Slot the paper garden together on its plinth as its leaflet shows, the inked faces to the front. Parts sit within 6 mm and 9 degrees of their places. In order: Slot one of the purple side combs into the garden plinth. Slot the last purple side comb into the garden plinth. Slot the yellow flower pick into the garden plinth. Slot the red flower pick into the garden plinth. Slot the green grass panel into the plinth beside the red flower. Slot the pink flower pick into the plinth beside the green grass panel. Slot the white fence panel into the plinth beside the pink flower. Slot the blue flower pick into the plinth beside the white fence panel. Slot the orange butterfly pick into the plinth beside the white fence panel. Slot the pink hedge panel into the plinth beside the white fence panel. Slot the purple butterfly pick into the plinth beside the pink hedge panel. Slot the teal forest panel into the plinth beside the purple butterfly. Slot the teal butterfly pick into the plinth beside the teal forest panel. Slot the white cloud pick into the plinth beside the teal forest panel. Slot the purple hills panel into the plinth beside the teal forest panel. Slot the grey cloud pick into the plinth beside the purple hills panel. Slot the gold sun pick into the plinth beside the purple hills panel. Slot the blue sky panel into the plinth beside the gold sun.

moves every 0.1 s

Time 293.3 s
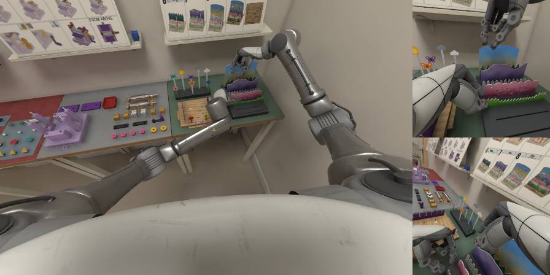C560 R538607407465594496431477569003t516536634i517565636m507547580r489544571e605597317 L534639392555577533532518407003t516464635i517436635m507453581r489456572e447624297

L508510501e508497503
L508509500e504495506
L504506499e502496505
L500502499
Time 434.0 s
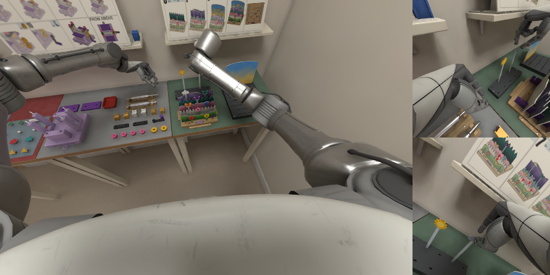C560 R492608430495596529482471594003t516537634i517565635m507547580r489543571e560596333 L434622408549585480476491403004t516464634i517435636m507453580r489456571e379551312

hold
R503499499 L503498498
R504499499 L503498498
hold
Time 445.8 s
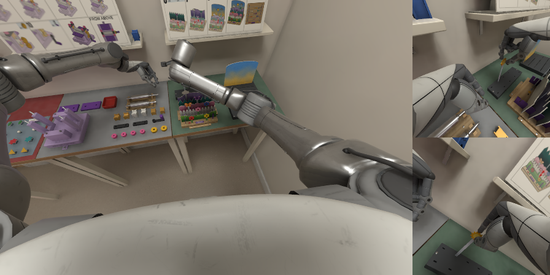C560 R469615425495596526482473595003t516537634i517565636m507547580r489544571e545593333 L434622408549585480476491403004t516464634i517435636m507453580r489456571e379551313

Rt501504500i501494500
Rt501504500i501494500
Rt501504500i501494499
Rt501504500i501495499
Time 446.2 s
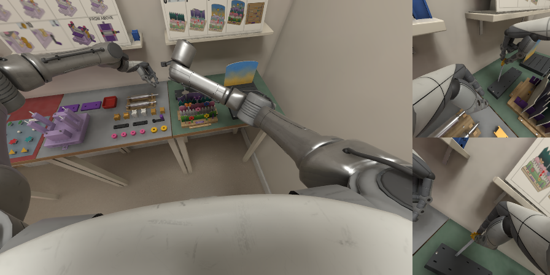C560 R469615425495596526482473595000t517541634i518558636m507547580r489544571e545593333 L434622408549585480476491403004t516464634i517435636m507453580r489456571e379551312

Ri500497500
Rt500505498i501494498
Rt502521491i504477489m500500497r500500498
Rt505536480i508463477r500500497
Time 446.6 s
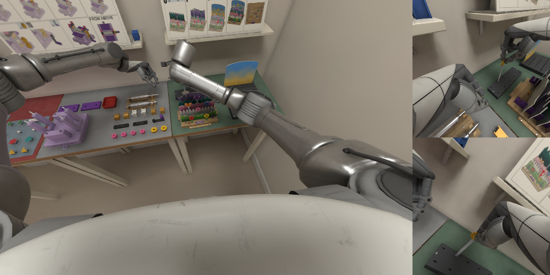C560 R469615425495596526482473595000t517543634i518556635m507547578r489544570e545593333 L434622408549585480476491403004t516464634i517435636m507453580r489456571e379551312

Rt506541476i509460472m500500496r500500497
R501497498t505540476i509460472m500500497r500500497
R501493499t505539477m500500497r500500497
R502489499t505539477m500500497r500500497
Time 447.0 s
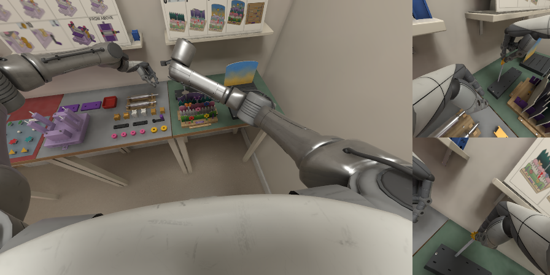C560 R469613425495596526481473595000t518545633i518556635m507547574r489544566e545593333 L434622408549585480476491403004t516464634i517435636m507453580r489456571e379551312

R502485499t505538477i509459472m500500497r500501497
R502479498499500500500t505538477m500500497r500501497
R504470495t505538477m500500497r500501497e502485508
R511468486t505538478m500500497
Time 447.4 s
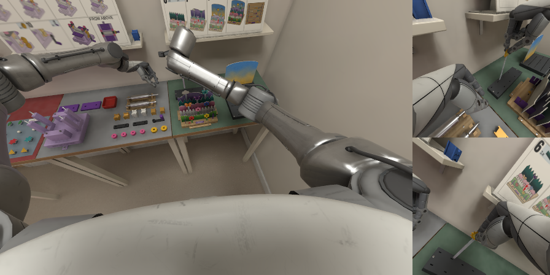C560 R470603423495596526482474595000t518545633i518556635m507547570r489545562e546589335 L434622408549585480476491403004t516464634i517435636m507453580r489456571e379551312

R521476473498501500500t505538478m500501497r500501498
R529488464497501499500t505538478
R532501460497501499500t505538478m500501499r500502499
R529510464497502499500t504538478
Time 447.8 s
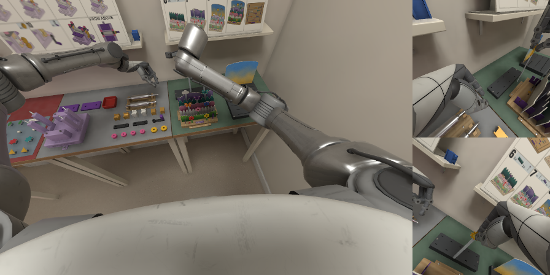C560 R482600408495597524483476596000t518545633i518556635m507548568r489547560e557595333 L434622408549585480476491403004t516464634i517435636m507453580r489456571e379551313

R520514476497502499500t504538478
R510513486t504538478
R504507494498500499500t504538478
R502502498t504538478
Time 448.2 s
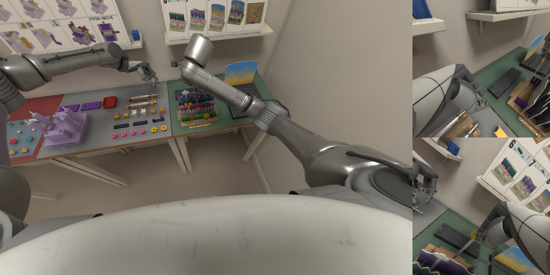C560 R485604403496598521484478596000t518545633i518556635m507548568r489547560e561601330 L434622408549585480476491403004t516464634i517435636m507453580r489456571e379551313

Rt504538478
Rt504538478
Rt504538478
Rt504538478
R502501494501500500500t504538478e504501499
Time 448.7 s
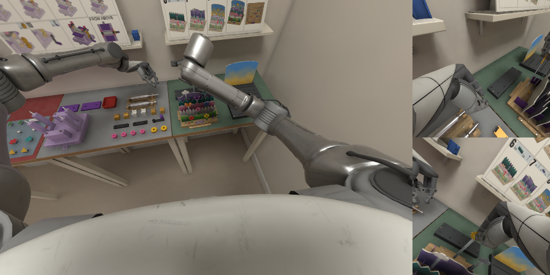C560 R485605403497598521484479596000t518545633i518556635m507548568r489547560e561600330 L434622408549585480476491403004t516464634i517435636m507453580r489456571e379551313

R505506484503500501500t504538478e510509493
R506510480504500501500t504538478i509458471
R505513484t504538478
R503512491501500500500t504538478
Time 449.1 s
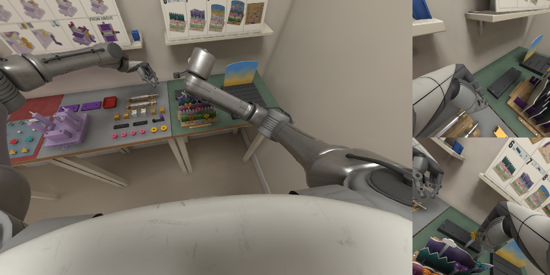C560 R487610397496597525484475595000t518545633i518556635m507548568r489547560e565606326 L434622408549585480476491403004t516464634i517435636m507453580r489456571e379551313

R501507496t504538478
Rt504538478
Rt504538478
Rt504537478
Rt504537478
Rt504537478
Rt504537478
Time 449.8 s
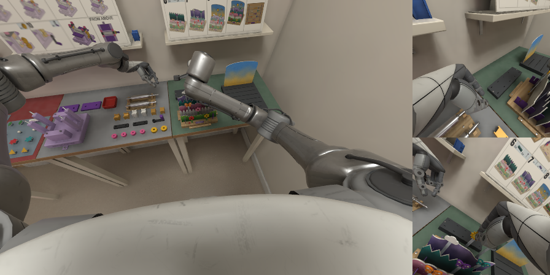C560 R487611396496597525484475595000t518545633i518556635m507548568r489547560e565607325 L434622408549585480476491403004t516464634i517435636m507453580r489456571e379551313

Rt504537478
Rt504537478
R501500499t504537478
R501502499t504537478
R502503499t504537479
R502504499t504537479
